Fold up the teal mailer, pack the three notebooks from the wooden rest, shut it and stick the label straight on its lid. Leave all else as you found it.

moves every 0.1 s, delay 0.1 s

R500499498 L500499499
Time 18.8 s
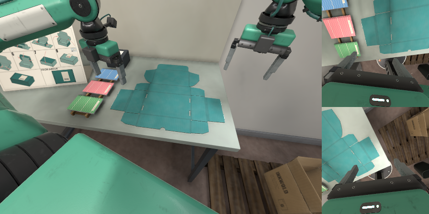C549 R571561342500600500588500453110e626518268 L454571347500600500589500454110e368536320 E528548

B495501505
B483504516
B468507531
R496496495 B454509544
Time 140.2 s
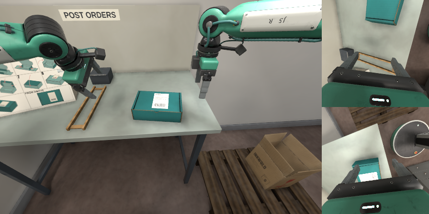C541 R539569355500600500492500400100e613505300 L437567359504587550493550414100e359521279 E501541

hold
hold
hold
hold
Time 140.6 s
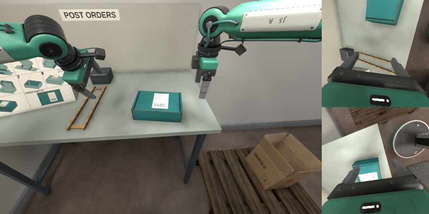C541 R539569355500600500492500400100e613505300 L437567359504587550493550414100e359521279 E501541

done
